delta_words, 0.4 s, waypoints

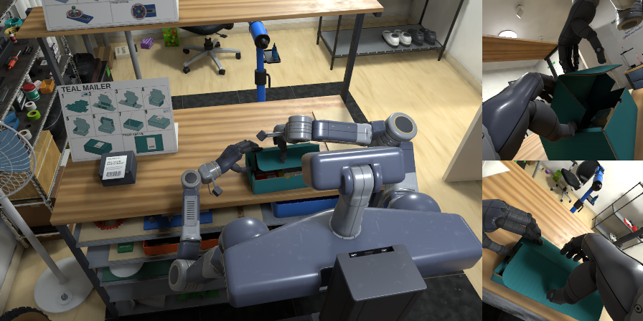R 113 875 923, -1 100 7, -16 -7 99, 70, tips 15 4 124, 21 89 126, 4 90 125, -13 90 121, -28 92 108. L 24 941 943, 77 52 37, -38 84 -39, 61, tips 16 -15 124, 21 -95 125, 4 -88 125, -12 -85 121, -26 -83 111. Base. Camera 1926, -2 71 71, 100 2 0

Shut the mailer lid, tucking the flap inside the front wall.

R right 2 down 21 away 9 tipaway 7 ccw 1 tipleft 2 open 1t500500500i500500500m500500500r500500500l501500500 L right 2 down 4 away 1 tipaway 0 open 7t499509500i500504500m500500500r500500500l499496499 B500500500
